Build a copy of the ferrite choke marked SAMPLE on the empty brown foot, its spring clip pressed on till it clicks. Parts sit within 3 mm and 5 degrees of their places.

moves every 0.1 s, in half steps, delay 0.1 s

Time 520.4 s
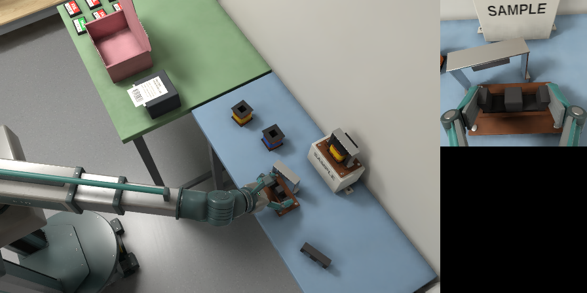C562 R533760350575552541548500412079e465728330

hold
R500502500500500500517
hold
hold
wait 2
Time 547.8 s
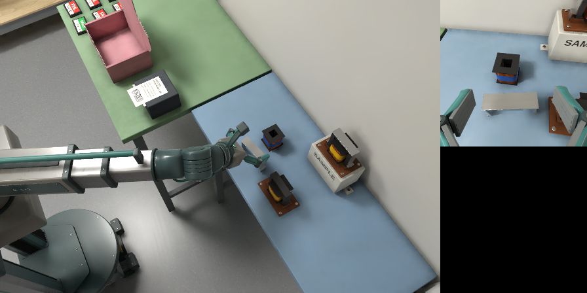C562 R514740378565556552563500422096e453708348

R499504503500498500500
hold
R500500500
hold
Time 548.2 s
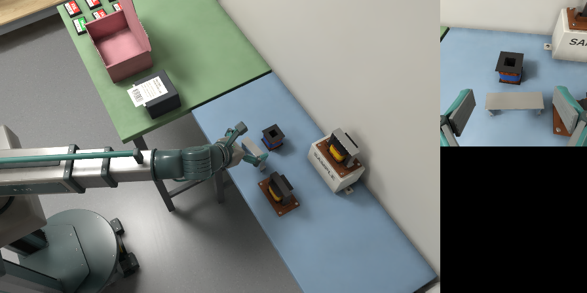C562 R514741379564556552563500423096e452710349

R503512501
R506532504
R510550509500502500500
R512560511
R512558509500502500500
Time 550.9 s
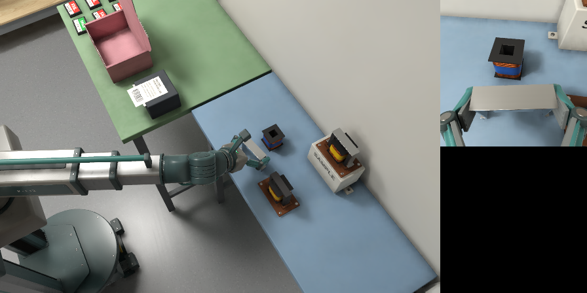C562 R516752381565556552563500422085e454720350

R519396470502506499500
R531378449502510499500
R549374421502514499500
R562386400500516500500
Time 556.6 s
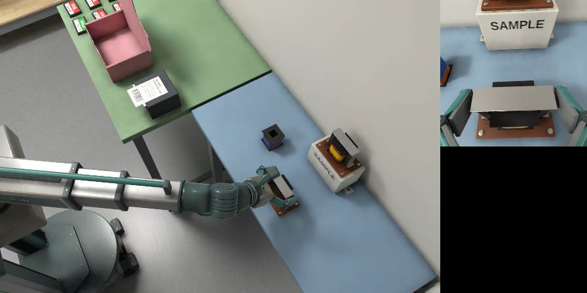C562 R534752351573556540548500412096e468719331

R492452496
R482438491
R468420482
R456410477
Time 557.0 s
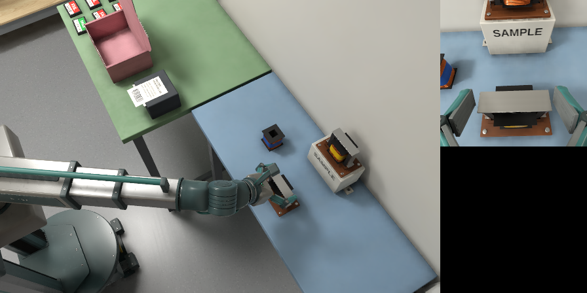C562 R533745351572556540548500412096e467714331

R450408473
R451420475
R459444478
R468466482
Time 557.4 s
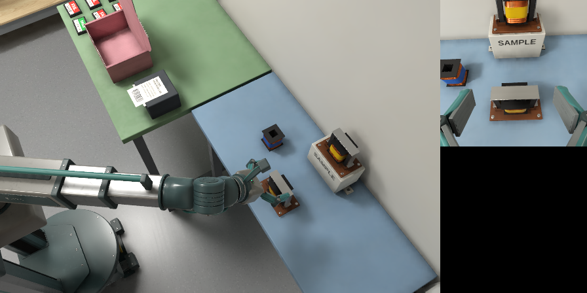C562 R526731347572556540548500412096e460701328

R481484488
hold
hold
hold
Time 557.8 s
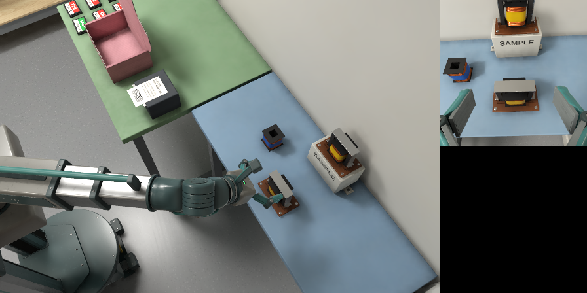C562 R521727344572556540548500412096e456698326

hold
hold
hold
hold
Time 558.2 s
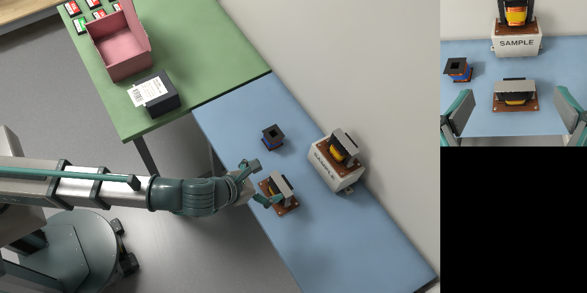C562 R521727344572556540548500412096e456698326

hold
hold
hold
hold
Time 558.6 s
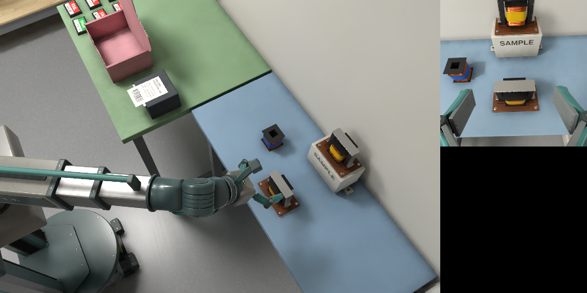C562 R522727344572556540548500412096e456698326

done
